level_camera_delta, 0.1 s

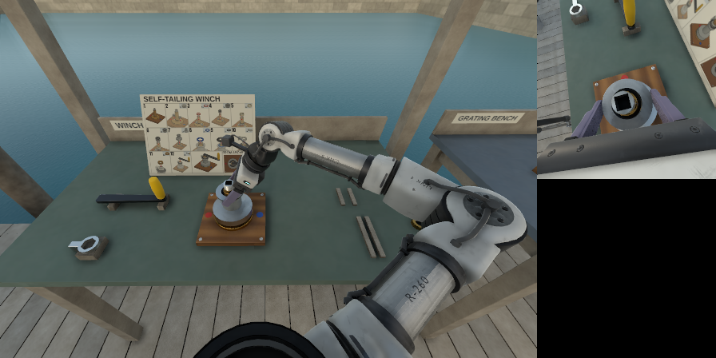R -110 442 431, -58 82 3, 5 0 100, 80. Base. Camera 571, 0 68 74, 100 0 0

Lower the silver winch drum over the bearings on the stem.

R500509500500500500490 B500500500
